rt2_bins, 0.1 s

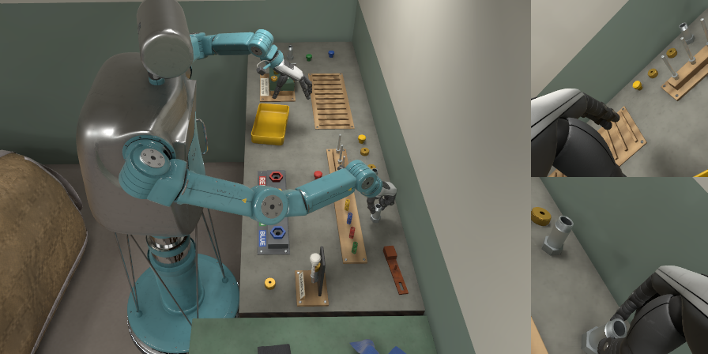R 680 -48 51, 0 0 -100, 92 38 0, 9, tips 15 28 124, 16 60 126, 7 43 72. L 429 381 168, 0 0 -100, -100 0 0, 96, tips 15 12 123, 21 -106 124, 4 -106 125. Base. Camera 339 -998 1139, 0 71 -71, 100 -1 -1

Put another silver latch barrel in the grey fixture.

0 128 128 128 128 128 128 255 128 128 128 128 128 128 128 128 127 128 128 128 128 128 128 0 128 128 128 128 128 128 128 128 128 128 128 128
